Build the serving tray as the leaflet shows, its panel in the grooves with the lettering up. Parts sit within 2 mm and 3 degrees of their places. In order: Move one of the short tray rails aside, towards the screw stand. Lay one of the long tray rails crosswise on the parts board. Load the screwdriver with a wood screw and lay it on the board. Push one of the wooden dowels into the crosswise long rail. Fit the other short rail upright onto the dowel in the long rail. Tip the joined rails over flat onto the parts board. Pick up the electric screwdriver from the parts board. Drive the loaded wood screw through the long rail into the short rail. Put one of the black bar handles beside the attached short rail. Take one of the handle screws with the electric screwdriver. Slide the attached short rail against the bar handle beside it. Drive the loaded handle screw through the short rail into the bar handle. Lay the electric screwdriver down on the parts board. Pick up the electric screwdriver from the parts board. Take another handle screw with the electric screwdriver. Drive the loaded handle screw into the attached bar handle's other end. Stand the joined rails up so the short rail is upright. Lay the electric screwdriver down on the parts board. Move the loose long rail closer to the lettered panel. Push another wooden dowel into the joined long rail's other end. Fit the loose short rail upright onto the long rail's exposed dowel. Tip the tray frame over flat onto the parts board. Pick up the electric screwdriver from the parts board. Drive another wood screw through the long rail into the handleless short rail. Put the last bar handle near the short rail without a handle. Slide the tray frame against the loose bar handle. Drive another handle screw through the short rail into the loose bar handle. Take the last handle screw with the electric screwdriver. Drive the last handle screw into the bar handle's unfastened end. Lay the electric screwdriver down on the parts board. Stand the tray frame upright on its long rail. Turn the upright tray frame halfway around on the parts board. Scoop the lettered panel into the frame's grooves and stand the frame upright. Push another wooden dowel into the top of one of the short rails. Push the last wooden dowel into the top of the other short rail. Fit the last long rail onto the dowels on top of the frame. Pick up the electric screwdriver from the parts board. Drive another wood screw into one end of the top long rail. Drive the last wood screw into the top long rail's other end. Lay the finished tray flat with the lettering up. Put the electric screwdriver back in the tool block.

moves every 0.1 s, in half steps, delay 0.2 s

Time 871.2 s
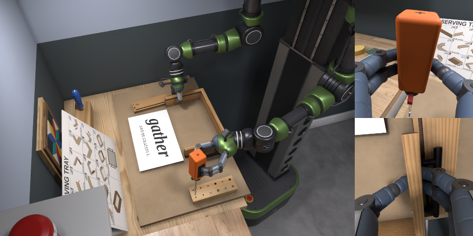C550 R489758501497600508472491595009t500487644i512513646m488513646e569687532 L508708378422506438439508578035t500528645i512475645m488475645e633686446

L498510524462524513500
L498510524460526514500
L496510525460526514500
L496510525460526514500
L496510525460524514500
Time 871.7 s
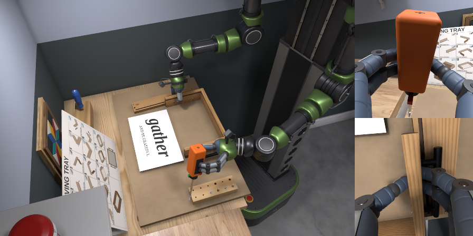C550 R489758501497600508472491595009t500487644i512513646m488513646e569687532 L507710384412483456452526584035t500528645i512475645m488475645e629687444

L498512524460524514500
L497510522460526514500
L497510522460526512500
L497510522460526512500
L496510525460526514500
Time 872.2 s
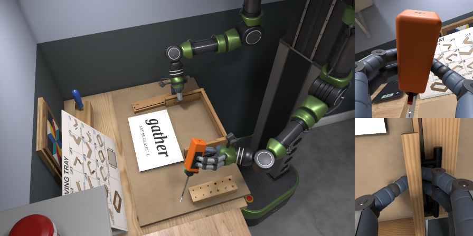C550 R489758501497600508472491595009t500487644i512513646m488513646e569687532 L506711388409466477463544582035t500528645i512475645m488475645e622688439

L496510525460526514500
L496510525460526514500
L496510525460526514500
L497510522460524514500
L497508522460524514500
